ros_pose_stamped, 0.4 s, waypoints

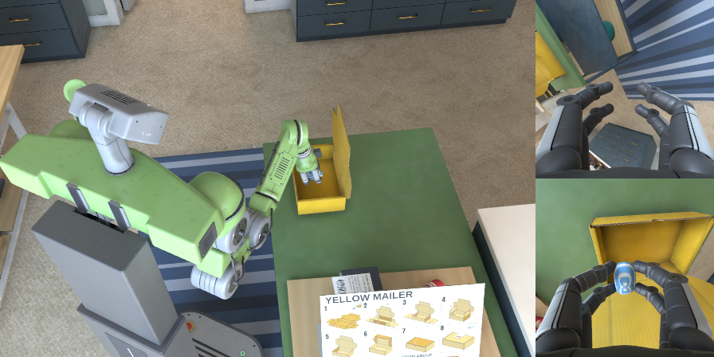R 561 -232 959, 26 -14 -96, 85 51 15, 20, tips 19 -18 145, 18 18 146, -18 21 145, -18 -19 146. L 484 428 951, 29 -50 -82, -4 85 -53, 33, tips 18 24 146, 18 -24 147, -18 -24 146, -18 24 146. Base. Camera -491 -676 2350, 54 32 -78, 45 -89 -5
right_pose: {position: {x: 0.5606, y: -0.2323, z: 0.9585}, orientation: {x: 0.495, y: 0.856, z: 0.005, w: 0.147}}
right_gripper: {position: 0.0197}
right_thumb: {thumb_x: 0.0186, thumb_y: -0.0177, thumb_z: 0.1449}
right_index: {index_x: 0.0184, index_y: 0.0180, index_z: 0.1459}
right_middle: {middle_x: -0.0184, middle_y: 0.0210, middle_z: 0.1449}
right_ring: {ring_x: -0.0184, ring_y: -0.0195, ring_z: 0.1458}
left_pose: {position: {x: 0.4836, y: 0.4275, z: 0.9513}, orientation: {x: -0.058, y: 0.952, z: -0.270, w: 0.134}}
left_gripper: {position: 0.0326}
left_thumb: {thumb_x: 0.0185, thumb_y: 0.0243, thumb_z: 0.1461}
left_index: {index_x: 0.0184, index_y: -0.0243, index_z: 0.1466}
left_middle: {middle_x: -0.0184, middle_y: -0.0242, middle_z: 0.1463}
left_ring: {ring_x: -0.0184, ring_y: 0.0244, ring_z: 0.1462}
base: {forward: 0.0000, left: 0.0000, turn_left: 0.000}

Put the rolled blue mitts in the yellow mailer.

right_pose: {position: {x: 0.5610, y: -0.2319, z: 0.9585}, orientation: {x: 0.495, y: 0.856, z: 0.005, w: 0.147}}
right_gripper: {position: 0.0052}
right_thumb: {thumb_x: 0.0188, thumb_y: -0.0116, thumb_z: 0.1432}
right_index: {index_x: 0.0184, index_y: 0.0069, index_z: 0.1424}
right_middle: {middle_x: -0.0184, middle_y: 0.0102, middle_z: 0.1411}
right_ring: {ring_x: -0.0184, ring_y: -0.0074, ring_z: 0.1418}
left_pose: {position: {x: 0.4841, y: 0.4279, z: 0.9507}, orientation: {x: -0.058, y: 0.952, z: -0.271, w: 0.133}}
left_gripper: {position: 0.0324}
left_index: {index_x: 0.0184, index_y: -0.0249, index_z: 0.1465}
left_middle: {middle_x: -0.0184, middle_y: -0.0241, middle_z: 0.1464}
left_ring: {ring_x: -0.0184, ring_y: 0.0247, ring_z: 0.1463}
base: {forward: -0.0046, left: -0.0354, turn_left: 0.075}
